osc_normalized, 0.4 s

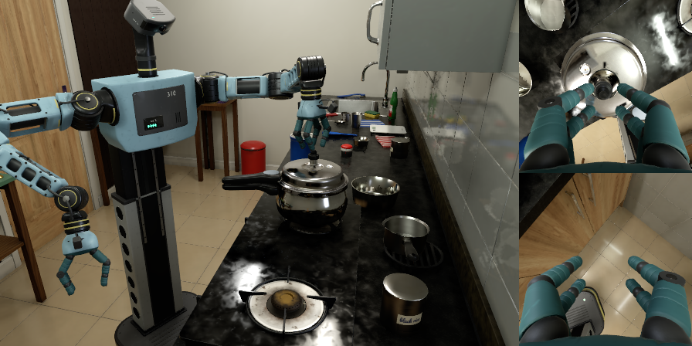R 373 -421 99, 41 -16 -90, -35 -94 0, 61, tips 19 -39 131, 19 38 131, -19 38 131, -19 -38 131. L 576 226 362, 10 -1 -99, -6 -100 1, 30, tips 19 23 131, 19 -23 131, -19 -23 131, -19 23 131. Base. Camera 1259 -680 735, -66 65 -38, 71 71 -1

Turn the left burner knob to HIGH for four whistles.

[0.000, 0.000, 0.000, 0.000, 0.000, 0.000, -0.09, 0.000, 0.000, 0.000, 0.000, 0.000, 0.000, 0.000, 0.000, 0.000, 0.000, 0.000, 0.000, -0.079, -0.090, 0.111, -0.064, -0.395, -0.124, 0.46, 0.000, 0.000, 0.000, 0.000, 0.000, 0.000, 0.000, 0.000, 0.000, 0.000, 0.000, 0.000, 0.000, 0.000, 0.000]
